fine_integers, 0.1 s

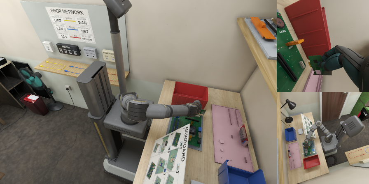R 491 146 99, 51 22 -83, -5 97 22, 0, tips 13 35 103, 20 42 105, 5 43 105. Base. Camera 317 -535 839, -25 68 -69, 95 32 -3
49063,14575,9854,190,25874,3122,0,1297,3544,10339,2040,4240,10535,509,4274,10500,0,0,0

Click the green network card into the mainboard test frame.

49031,14539,8714,-592,26003,3338,0,2012,7303,7550,1306,2047,9197,316,2167,8994,2,7,0
